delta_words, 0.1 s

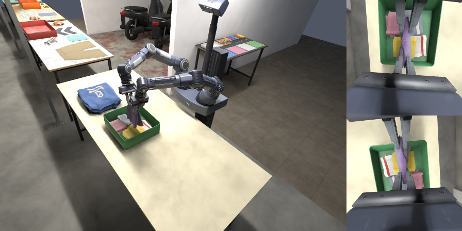R -233 785 1040, 15 94 -31, -79 -8 -61, 12. L -180 785 973, -22 96 18, 79 7 61, 9. Base. Camera 1045, 5 64 76, 100 -8 0

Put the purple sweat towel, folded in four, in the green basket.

R left 20 down 14 near 20 tipnear 2 tipleft 2 close 4 L left 21 down 14 near 20 tipnear 2 tipleft 2 close 5 B500500500
